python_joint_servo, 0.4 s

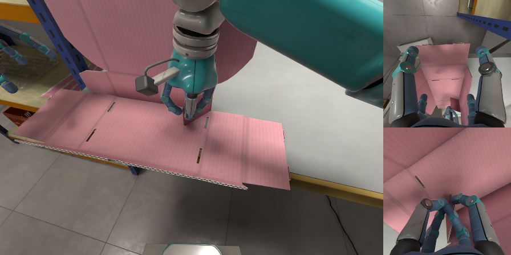R joints 43 4 -49 85 37 -101 61, 396 15 844, 2 9 -100, 100 6 2, 0, tips 0 -10 123, 18 0 122, 0 -1 117, -8 0 126. L joints 77 72 -103 93 114 -48 -126, 452 358 888, 0 -28 -96, 85 51 -15, 126, tips 0 73 123, 73 0 123, 0 -72 123, -73 0 123. Torso joints 504. Base. Head 1 51. Camera 152 2 1092, 63 1 -78, 2 -100 0
right.servo_j([0.755, 0.065, -0.848, 1.484, 0.651, -1.758, 1.060])
right.gripper.move(0.000)
right.move_thumb(0.000, -0.010, 0.123)
right.move_index(0.018, 0.000, 0.122)
right.move_middle(0.000, -0.001, 0.117)
right.move_ring(-0.008, 0.000, 0.126)
left.servo_j([1.337, 1.263, -1.803, 1.619, 1.991, -0.841, -2.202])
left.gripper.move(0.126)
left.move_thumb(0.000, 0.073, 0.123)
left.move_index(0.073, 0.000, 0.123)
left.move_middle(0.000, -0.072, 0.123)
left.move_ring(-0.073, 0.000, 0.123)
torso.move(0.504)
base.move(0.000, 0.000, 0.000)
head.move(0.024, 0.889)

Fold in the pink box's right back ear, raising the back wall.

right.servo_j([0.751, 0.066, -0.849, 1.470, 0.653, -1.750, 1.053])
right.move_thumb(0.000, -0.006, 0.122)
right.move_index(0.018, 0.000, 0.121)
right.move_middle(0.000, 0.004, 0.121)
right.move_ring(0.003, 0.000, 0.120)
left.servo_j([1.510, 1.067, -1.920, 1.848, 1.676, -0.809, -1.593])
left.move_index(0.072, 0.000, 0.123)
left.move_ring(-0.073, 0.000, 0.122)
torso.move(0.505)
